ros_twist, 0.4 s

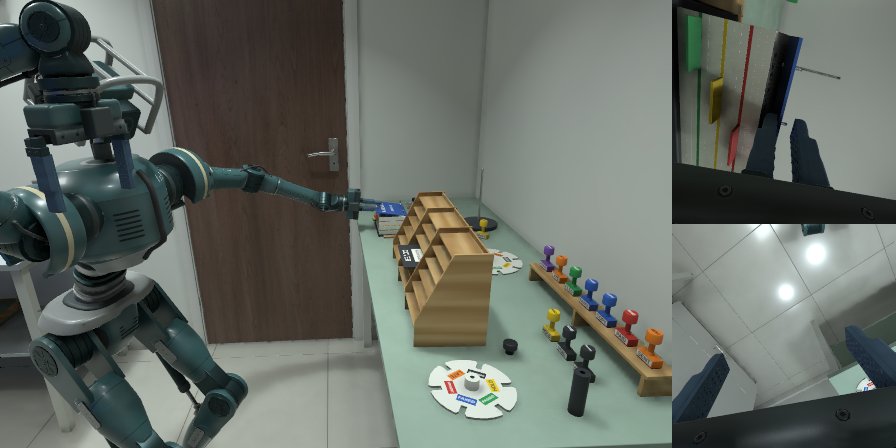R 356 -323 447, 0 0 -100, 0 100 0, 110. L 484 784 98, 94 33 -11, 11 4 99, 14. Base. Camera 878 -765 594, -33 88 -33, 94 33 -4

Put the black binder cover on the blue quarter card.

right_twist: {linear: {x: 0.000, y: 0.000, z: 0.000}, angular: {x: 0.00, y: 0.00, z: 0.00}}
right_gripper: {position: 0.110}
left_twist: {linear: {x: -0.035, y: -0.015, z: 0.005}, angular: {x: 0.00, y: 0.00, z: 0.00}}
left_gripper: {position: 0.014}
cmd_vel: {linear: {x: 0.000, y: 0.000}, angular: {z: 0.000}}
